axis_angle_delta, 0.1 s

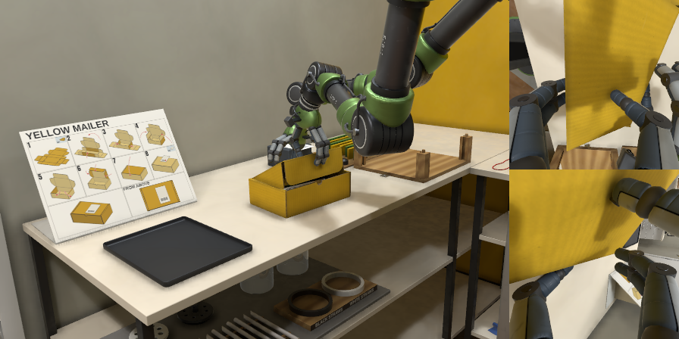R 645 3 890, -12 76 -64, -11 63 77, 60, tips 0 -39 145, 12 38 147, -12 38 146. L 538 -6 933, -4 0 -100, 100 -5 -4, 58, tips 0 33 144, 12 -42 147, -12 -43 147. Base. Camera -402 1020 1306, 72 -63 -28, -67 -74 -5

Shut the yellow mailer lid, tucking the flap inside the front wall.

right position: -0.2 -0.1 -0.1; rotation: -0.19 0.95 -0.24 0.5; gripper: 5.9; thumb: 0.0 0.0 0.0; index: 0.0 0.0 0.0; middle: 0.0 0.0 0.0
left position: 0.2 0.0 0.0; rotation: 0.12 -0.98 -0.13 0.2; gripper: 3.5; thumb: 0.0 -0.9 -0.1; index: 0.0 1.5 -0.2; middle: 0.0 1.5 -0.2
base: 0.0 0.0 0.0
